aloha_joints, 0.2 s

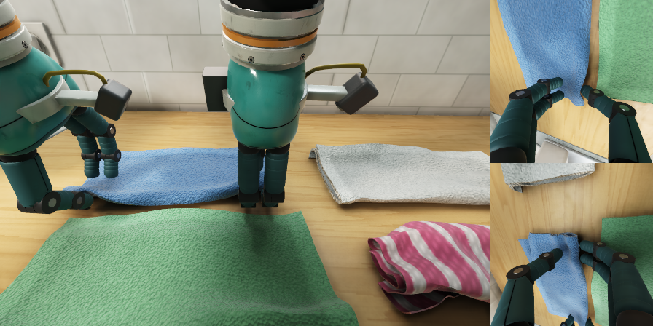R joints 94 37 -87 115 68 -79 -78, 401 -15 910, 31 0 -95, -95 0 -31, 26, tips 0 -22 145, 12 21 146, -12 21 146. L joints 115 58 -121 131 -112 56 -80, 392 182 910, 30 8 -95, -95 3 -30, 25, tips 0 23 146, 12 -20 147, -12 -18 147. Torso joints 486. Base. Head 0 33. Camera 197 0 1062, 84 0 -54, 0 -100 0
[2.008, 1.019, -2.106, 2.278, -1.960, 0.981, -1.396, 0.20, 0.000, 0.023, 0.146, 0.012, -0.020, 0.147, -0.012, -0.018, 0.147, 1.644, 0.641, -1.516, 2.016, 1.192, -1.384, -1.358, 0.21, 0.000, -0.022, 0.145, 0.012, 0.021, 0.146, -0.012, 0.021, 0.146, 0.486, 0.000, 0.000, 0.000, 0.000, 0.576]

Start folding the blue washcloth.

[2.017, 1.021, -2.104, 2.261, -1.905, 0.972, -1.442, 0.41, 0.000, 0.035, 0.146, 0.012, -0.033, 0.147, -0.012, -0.033, 0.147, 1.643, 0.644, -1.504, 1.997, 1.236, -1.379, -1.390, 0.36, 0.000, -0.033, 0.145, 0.012, 0.030, 0.146, -0.012, 0.031, 0.147, 0.486, 0.000, 0.000, 0.000, 0.000, 0.576]
